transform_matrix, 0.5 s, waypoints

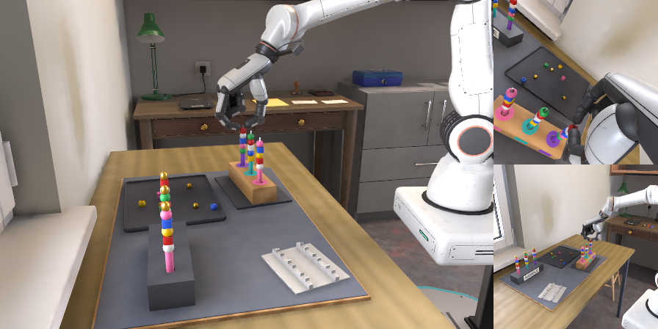R 615 -76 151, -4 -1 -100, 96 26 -4, 3, tips 25 49 154, 26 82 157, 9 64 89, -15 61 79, -31 60 72. Base. Camera 623 981 427, -2 -94 -33, -100 2 0
matrix: -0.264 0.964 -0.036 0.615 0.964 0.264 -0.012 -0.076 -0.002 -0.038 -0.999 0.151; gripper: 0.003; thumb: 0.025 0.049 0.154; index: 0.026 0.082 0.157; middle: 0.009 0.064 0.089; ring: -0.015 0.061 0.079; little: -0.031 0.060 0.072
base: 0.000 0.000 0.000

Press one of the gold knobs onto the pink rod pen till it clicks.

matrix: -0.265 0.964 -0.037 0.632 0.964 0.264 -0.012 -0.050 -0.001 -0.038 -0.999 0.174; gripper: 0.007; thumb: 0.025 0.046 0.154; index: 0.025 0.087 0.156; middle: 0.009 0.062 0.103; ring: -0.014 0.057 0.091; little: -0.030 0.056 0.082
base: -0.001 0.000 0.000
